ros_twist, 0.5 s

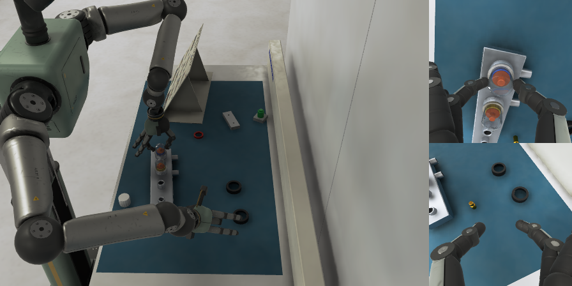R 523 -238 1041, 24 67 -71, 94 -34 1, 46, tips 0 -32 144, 23 102 129, 0 31 146, -23 102 129. L 329 142 984, -1 1 -100, 97 25 0, 35, tips 0 28 145, 23 -93 137, 0 -25 146, -23 -89 140. Base. Camera 583 -1103 2095, -3 75 -66, 100 2 -1

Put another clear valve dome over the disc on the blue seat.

right_twist: {linear: {x: 0.000, y: 0.000, z: 0.000}, angular: {x: 0.00, y: 0.00, z: 0.00}}
right_gripper: {position: 0.046}
right_thumb: {thumb_x: 0.000, thumb_y: 0.000, thumb_z: 0.000}
right_index: {index_x: 0.000, index_y: 0.000, index_z: 0.000}
right_middle: {middle_x: 0.000, middle_y: 0.000, middle_z: 0.000}
right_ring: {ring_x: 0.000, ring_y: 0.000, ring_z: 0.000}
left_twist: {linear: {x: 0.001, y: 0.000, z: 0.001}, angular: {x: 0.00, y: 0.00, z: 0.00}}
left_gripper: {position: 0.036}
left_thumb: {thumb_x: 0.000, thumb_y: 0.011, thumb_z: 0.002}
left_index: {index_x: 0.000, index_y: 0.000, index_z: 0.000}
left_middle: {middle_x: 0.000, middle_y: -0.013, middle_z: 0.002}
left_ring: {ring_x: 0.000, ring_y: 0.007, ring_z: 0.007}
cmd_vel: {linear: {x: 0.000, y: 0.000}, angular: {z: 0.000}}
